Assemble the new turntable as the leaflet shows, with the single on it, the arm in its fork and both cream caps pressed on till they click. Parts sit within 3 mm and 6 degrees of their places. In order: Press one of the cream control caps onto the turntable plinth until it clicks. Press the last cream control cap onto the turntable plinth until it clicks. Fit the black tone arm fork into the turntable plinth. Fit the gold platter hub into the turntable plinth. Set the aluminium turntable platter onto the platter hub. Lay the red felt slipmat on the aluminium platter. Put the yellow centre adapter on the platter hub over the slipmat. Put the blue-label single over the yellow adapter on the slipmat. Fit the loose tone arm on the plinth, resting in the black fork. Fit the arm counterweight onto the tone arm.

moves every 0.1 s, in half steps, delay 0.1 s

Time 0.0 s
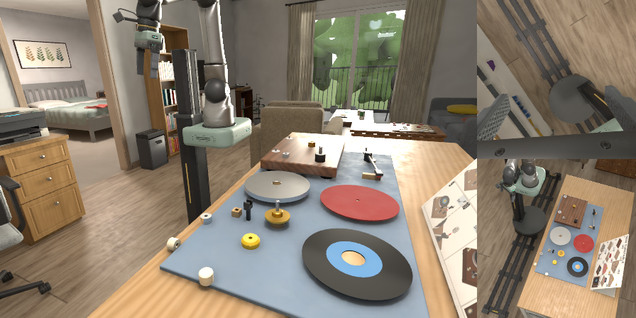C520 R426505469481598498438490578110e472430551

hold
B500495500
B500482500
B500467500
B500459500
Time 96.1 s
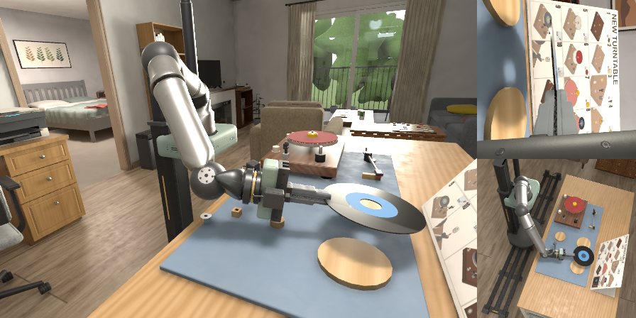C520 R542557360599511488511401498001e450493428

R509440584500490498500
R507456595500490500500
R508470602500486500500
R507480609500482500500
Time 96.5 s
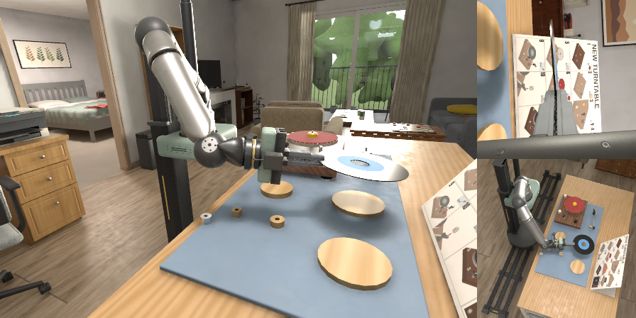C520 R543547380599511495511401500001e446477435

R510490610502480498500
R508494611502480498500
R507498609500480500500
R508500611500482500500
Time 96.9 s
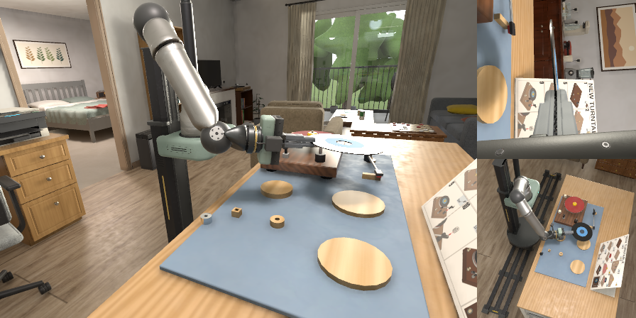C520 R545545405599510509510401501001e446470440

R508502611500484500500
R508500611500482500500
R508500611500482500500
R508500611500484500500
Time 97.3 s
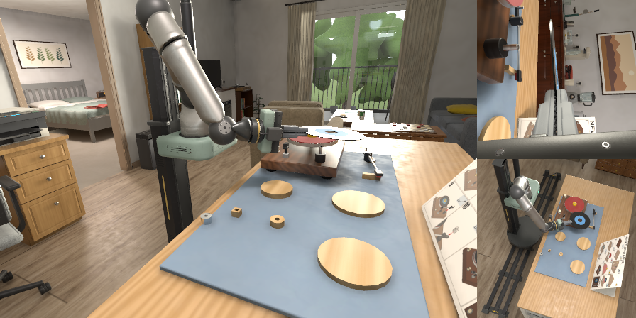C520 R547545429597510521510401502001e447464444

R507500609500482500500
R507502609500480500500
R506502611500478500500
R505504609500480500500
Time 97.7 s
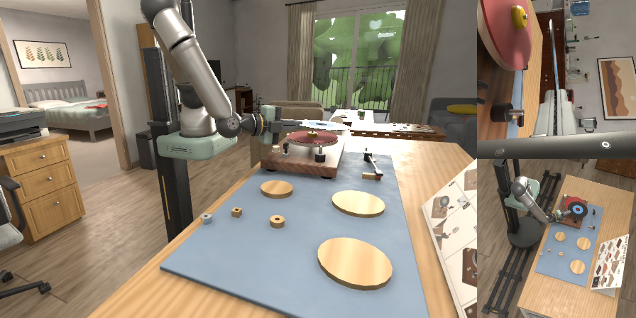C520 R548545454593510535510401504001e450461447

R507512596500486500500
R506520580502492500500
R502532551
R500538518
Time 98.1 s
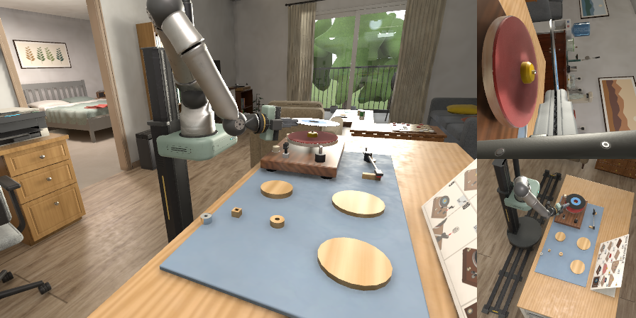C520 R550550471590510541509400504001e454464444

R500524502
R500508500
hold
hold
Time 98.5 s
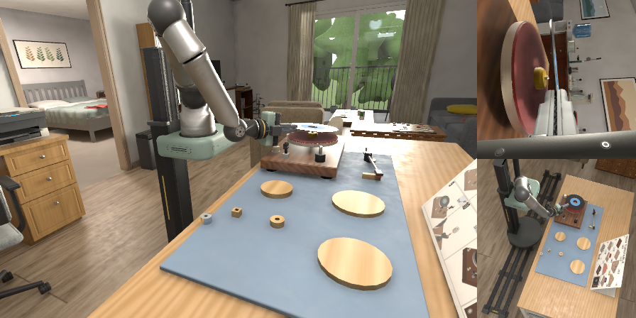C520 R550553472590510542509400504001e454467441

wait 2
R500508498498500500500
R500516498
R502516498
R500516498
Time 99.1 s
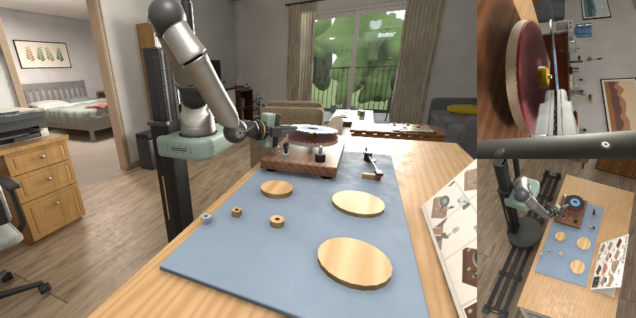C520 R550555471590511541509401505001e455469440

R500516500
R500514500
hold
hold
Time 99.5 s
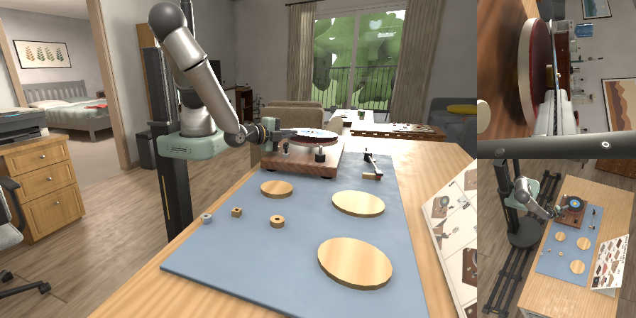C520 R550558471590511541509401505001e455472438

hold
R500500500500500500515
hold
hold
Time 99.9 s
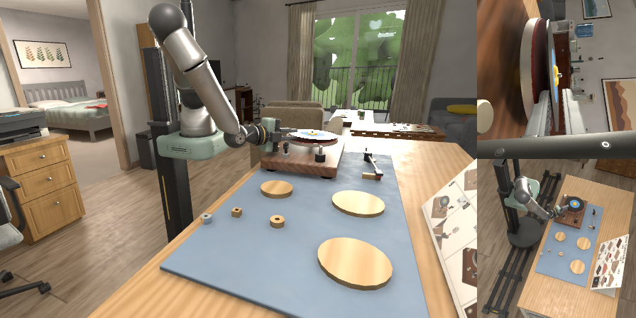C520 R550558471590511541510401505016e455472438

hold
R496500499
R489500496
R484500493
R482500491
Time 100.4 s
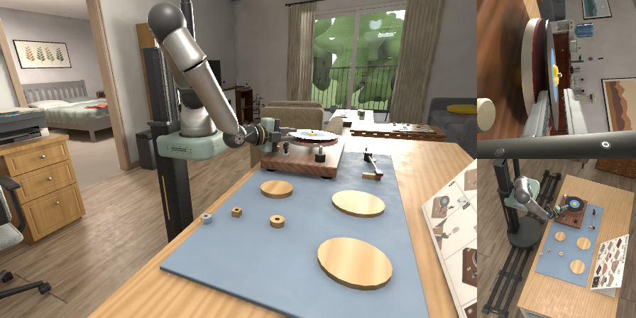C520 R548558470590511542510401505016e454472438

R482494491
R480488490
R482490493
R491494498
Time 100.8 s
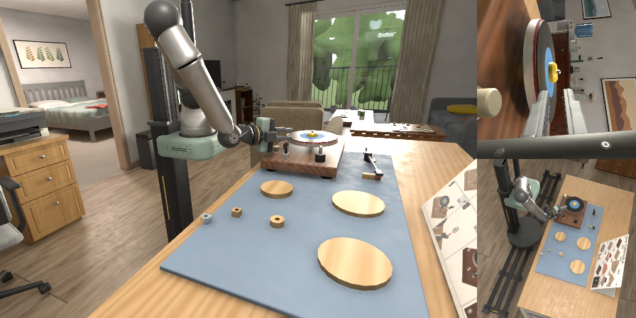C520 R544557468590511541510401505016e451469440

hold
hold
hold
R502478500
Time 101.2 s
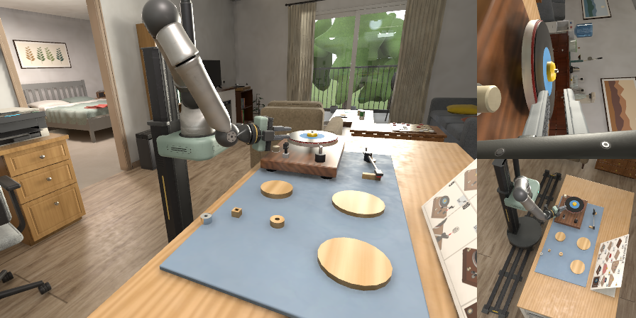C520 R543556468590511541509401505016e451469441

R507454496e494460532
R531448492503500505500
R554458485507498513506
R556478487510498520500
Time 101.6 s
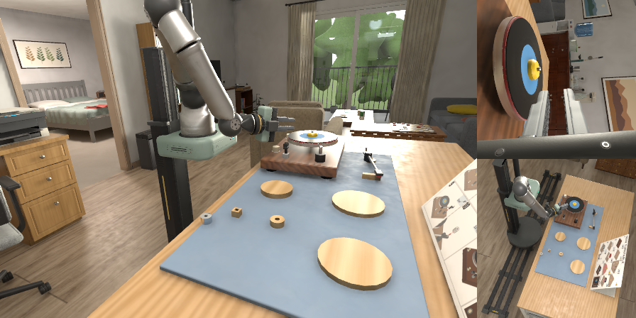C520 R550546467589514543514401502016e454459449

R547494489514498528513
R546502487515498532500
R553504487515498532520
R556504487515496532500
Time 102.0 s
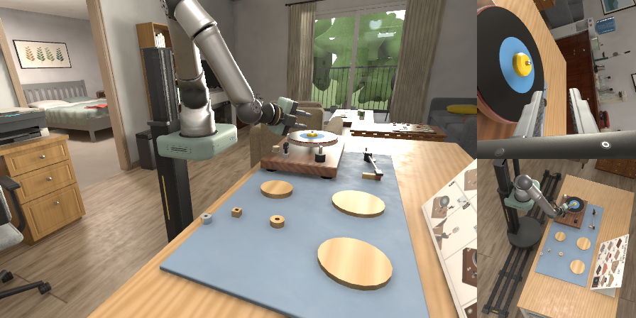C520 R561546464584529547537407492036e464454454

R560504486515496532507
R560506486515498532500
R558504486515498532507
R556504487515498534500
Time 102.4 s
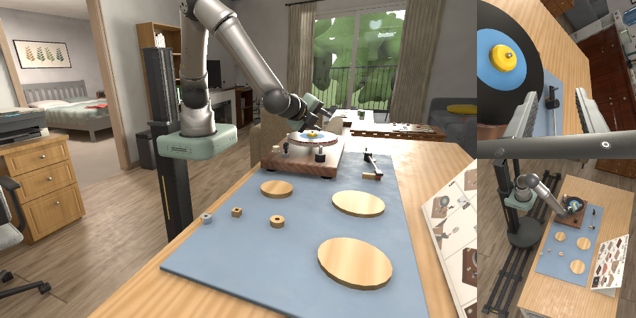C520 R574547461573543553558420484050e476455456

R555504489517498533500
R555504491516498531500
R557504489515498532500
R555502491515496534500
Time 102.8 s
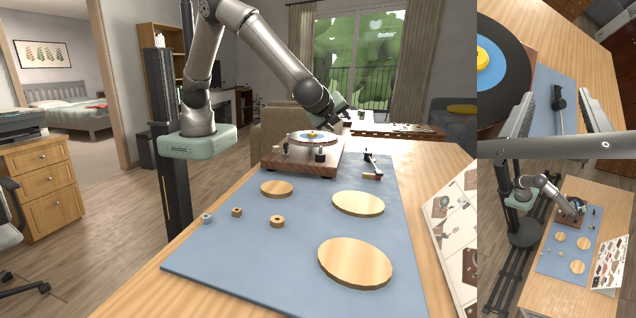C520 R587548458560553561577440477050e490460457

R552502494515496534500
R548504495515498532500
R542506496516498531500
R538510495516498531500
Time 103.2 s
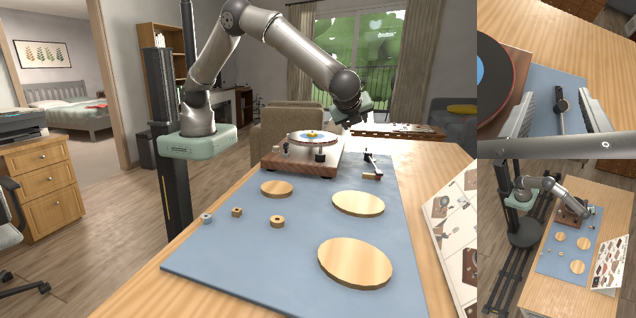C520 R597549457543558569590464474050e505470457

R536516495514498530500
R540532498514498530500
R544550497515498532500
R537554501514498528500
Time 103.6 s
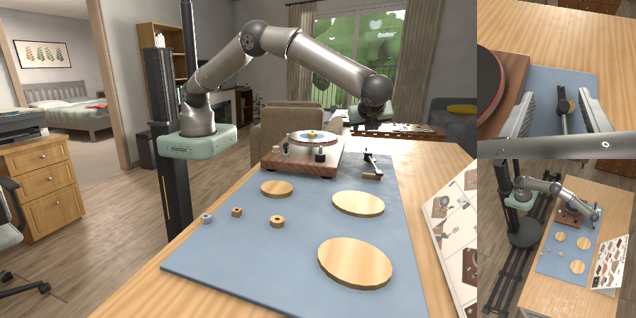C520 R606556456527558576596491473050e519488457

R523548504510498520500
R516542509
R513540512500500502500
R505522507500500500500
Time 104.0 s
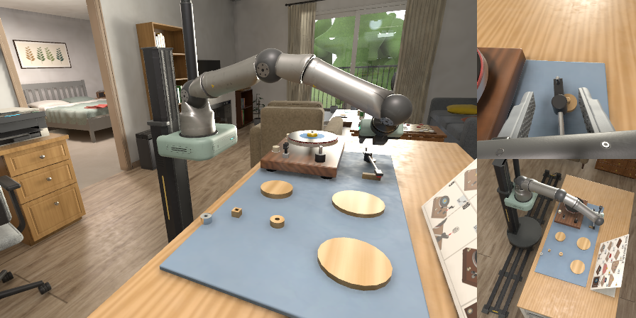C520 R610566458521557579597501474050e526502457

hold
R500500500
hold
R500502502500500500493
R501514506
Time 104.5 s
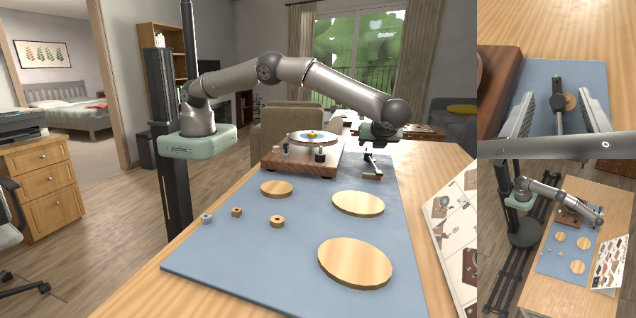C520 R610566458521557579597501474046e526503457

R502528512500500498495
R503532516
R503526514500500498500
R504522511
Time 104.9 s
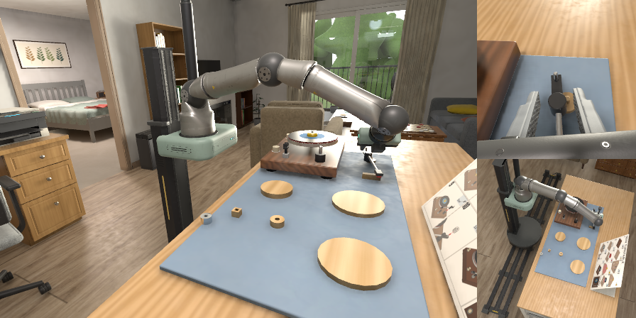C520 R611572461521557579597500474038e527504458

R504520509
R502518510
R502516508
R501510504
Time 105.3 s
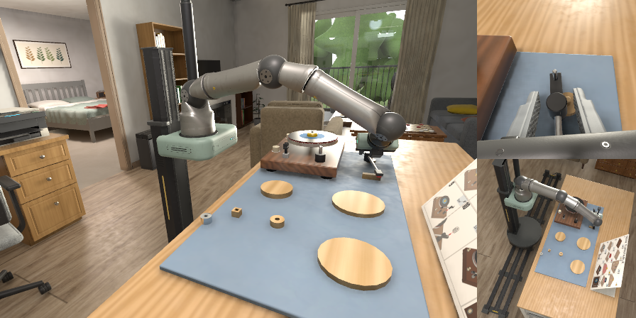C520 R612576463522557579597500474038e528506458

hold
hold
R500500500500500500490
hold
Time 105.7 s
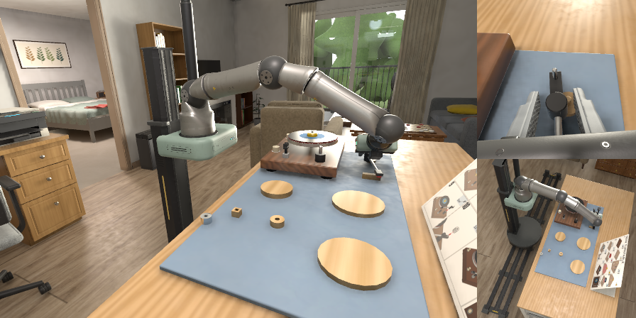C520 R612577463522557579597500474033e528506458

hold
hold
R500500500500500500472
hold
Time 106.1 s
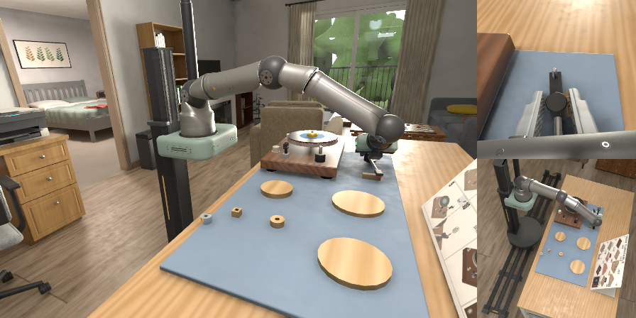C520 R612577463522557579597500474023e528506458

hold
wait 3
R500478500
R498456500
R493452497500508500500
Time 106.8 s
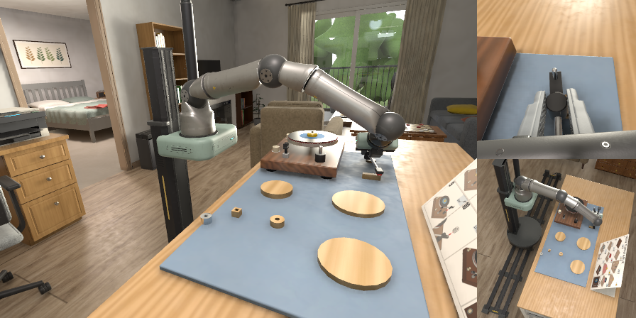C520 R612572463522557579597500474023e527503458

R488460492500516500500
R479462488500526500500
R473460487500534500500
R469460486500536500500
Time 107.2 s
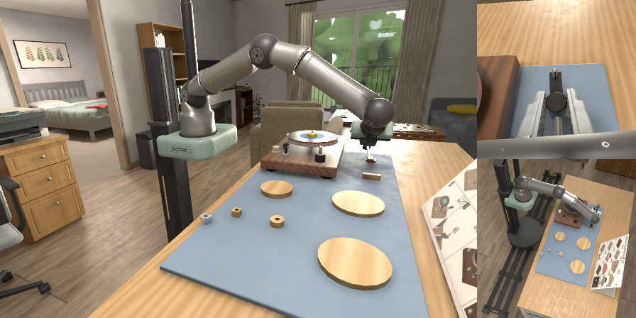C520 R607564461537557574590500456023e518485457

R468460484500536500500
R468462482500536500500
R468462482500536500500
R468466482500536502500
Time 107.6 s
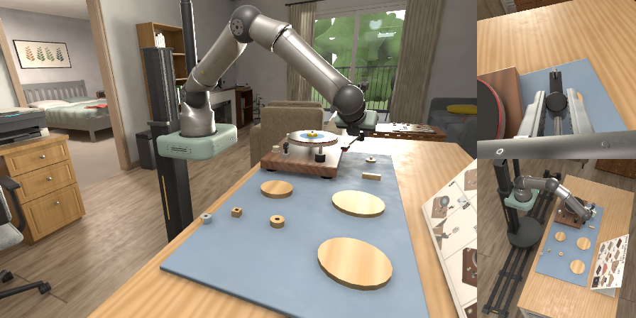C520 R600555457556557561574500432023e505468459

R466468482500536502500
R464472483500536500500
R464476481500536500500
R467480480500536500500
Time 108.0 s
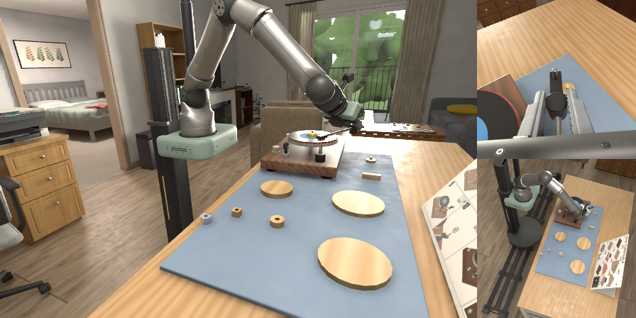C520 R592549453570557543552500414023e494455464

R470484482500536500500
R468488484500538500500
R466492482500538500500
R466494482500536502500
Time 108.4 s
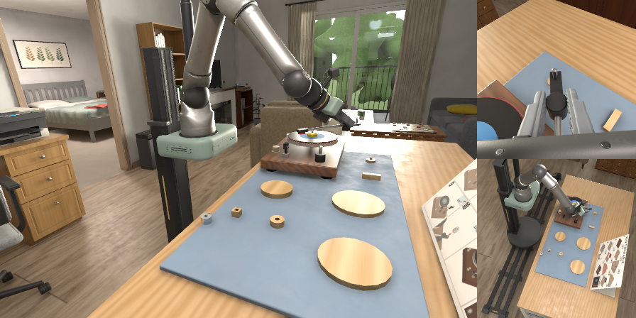C520 R585546449580556521525500403023e485448470

R465496480498536502500
R465496480498536500500
R464500481500536500500
R465502480500538500500
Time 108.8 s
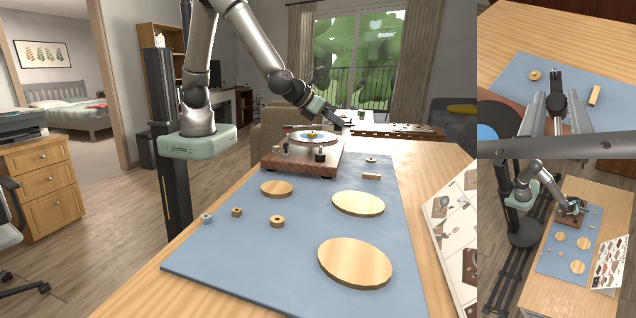C520 R577545445582557498497500400023e480442477

R470500482500538500500
R473500485500538500500
R475504485500538500500
R477504486500532500500
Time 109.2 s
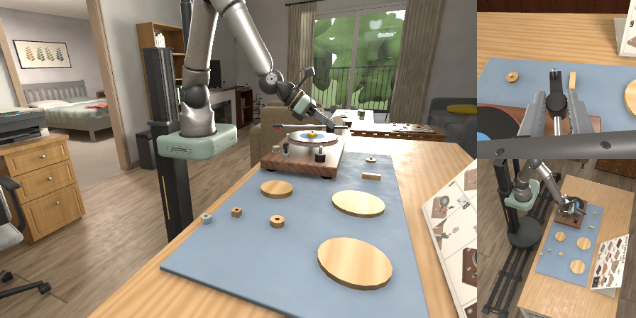C520 R571546441578557474469500405023e481439486

R475508487500526502500
R473518489500516502500
R478526492
R487518495
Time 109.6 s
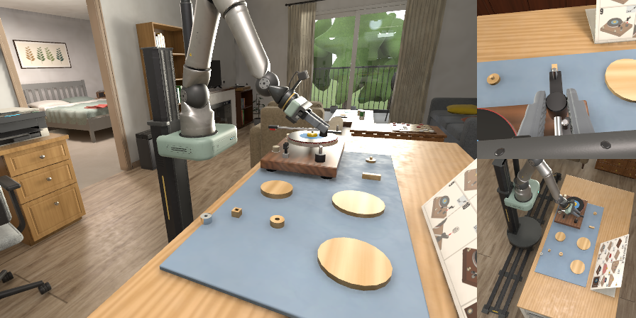C520 R565550439574558465457500410023e484439488

R495506497
R500500500
hold
R500502500
R500516498500500498500
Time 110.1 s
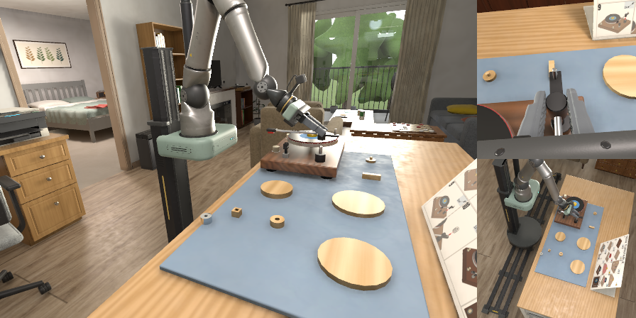C520 R565550439574558465457500410023e484439487

R500530498
R500528498500500498500
R500520498
R500520500
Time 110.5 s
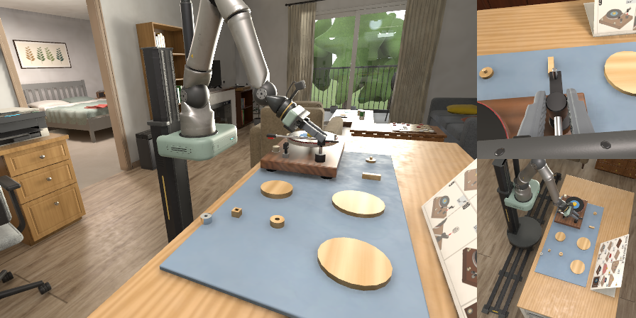C520 R565556438575556465457500410023e488442483

R500524500
R500526500
R500522500
R500514500
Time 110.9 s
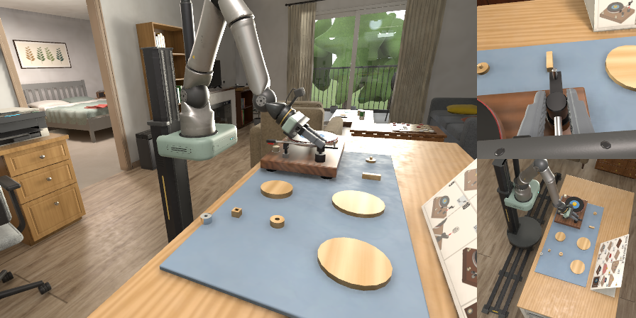C520 R565561438575556465457500410023e492445480

hold
hold
R500502500500500500513
hold
R500500500
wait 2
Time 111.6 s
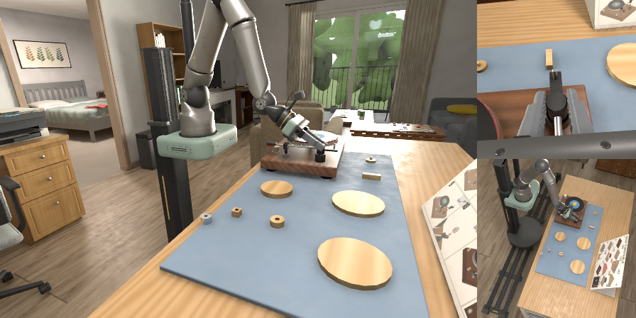C520 R565562438575556465457500410023e492445480

hold
hold
hold
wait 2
R491480504
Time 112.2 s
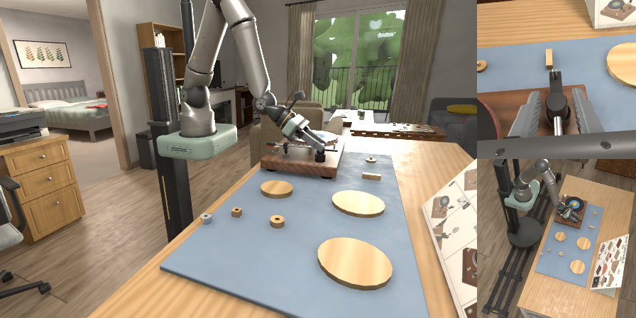C520 R565562438575556465457500410036e492445480

R477458507
R461440498500502500500
R449434482500506502500
R434446464500508502500
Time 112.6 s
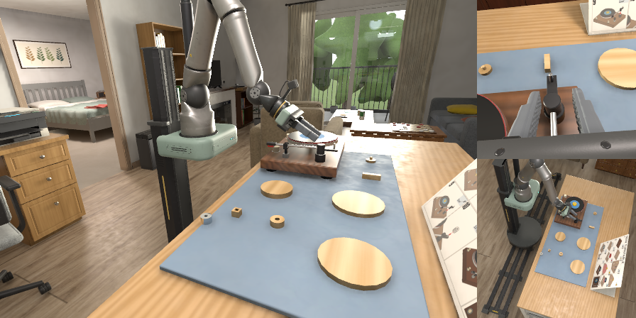C520 R557550437574556463455500411036e480438488

R420468449500508500504
R416484437500514500500
R412490438500520500505
R410496438500520500500
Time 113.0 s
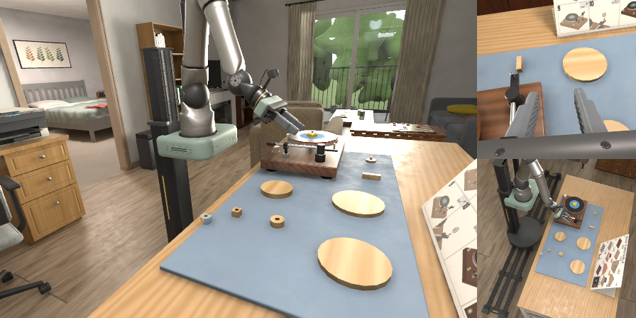C520 R538545425569556455446500416043e471435491

R412500436500518500503
R412500436500516500500e473500485
R410498438500516502500e472502483
R410502438500518502500e478504482
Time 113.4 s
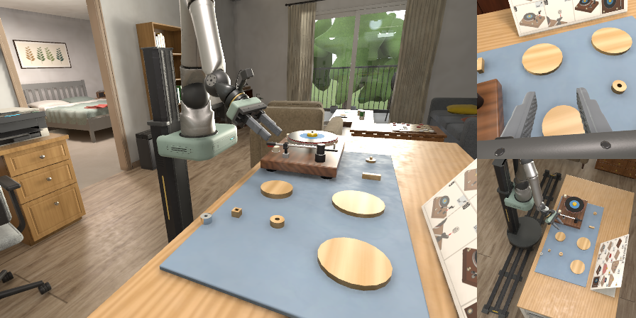C520 R518544411563557447435500424046e465435488

R413506440500518500506
R412510438500520500500
R410514438500520500500
R414526440500516500500
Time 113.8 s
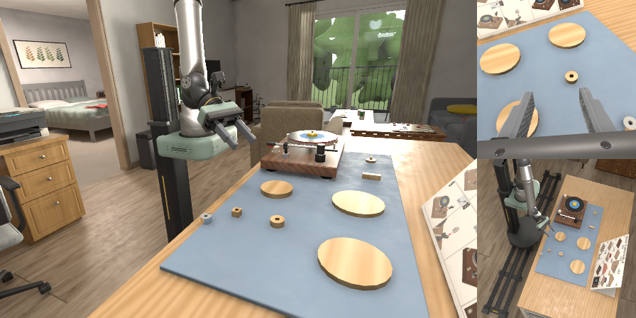C520 R496547395554557438424500435052e462437482

R417538443500512502500
R429554449500510500500
R438566457500510500500
R452568465500510500500
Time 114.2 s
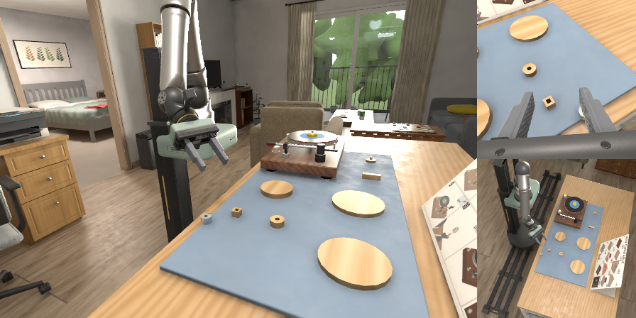C520 R482558386549557435420500440052e459445466

R466562472500508500500
R481552477
R495540483
R500522490
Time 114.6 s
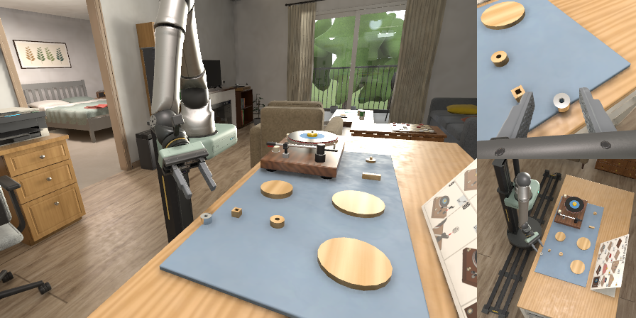C520 R477570380547557433418501443052e459453455

hold
hold
hold
R505514493500500502493
R507528486498500502488
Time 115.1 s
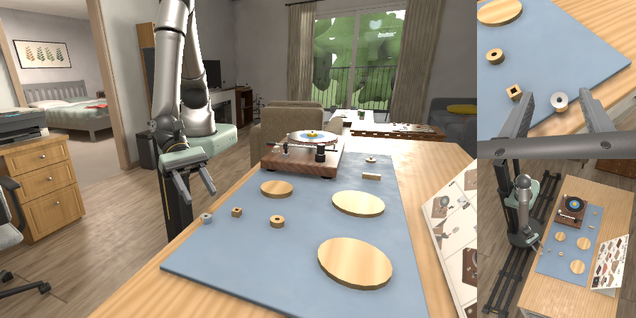C520 R477572379547558433418500443045e460455453

R509532484e501526473
R505528487
R504522489
R509520492
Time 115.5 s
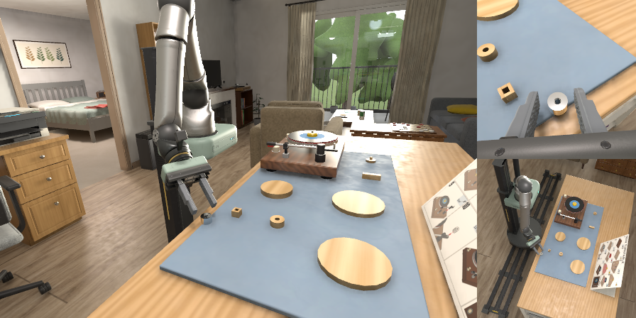C520 R479578376546557432418499443040e461460448

R507518493
R505516493
R503510495
hold
